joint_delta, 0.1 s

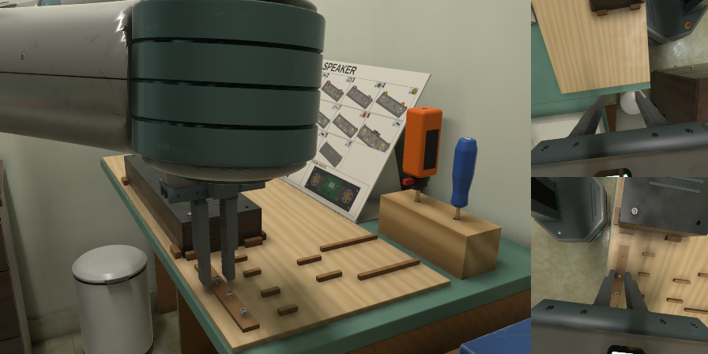R joints 96 72 -104 141 -95 84 -13, 386 -336 832, 0 0 -100, 99 -14 0, 23. L joints 96 62 -84 102 95 -100 -57, 574 411 952, 0 0 -100, -99 14 0, 70. Torso joints 607. Base. Camera 97 -878 1167, 54 78 -31, 82 -57 -1

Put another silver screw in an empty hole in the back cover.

R499498500500499500501477 B500500500
